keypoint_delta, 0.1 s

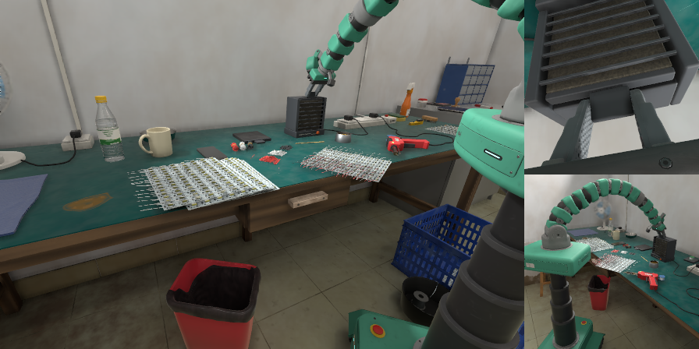R 233 119 1219, -28 80 53, -89 -1 -45, 39. Camera 1067, 1 40 92, 100 -2 0

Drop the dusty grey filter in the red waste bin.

R500489500466501482535501517
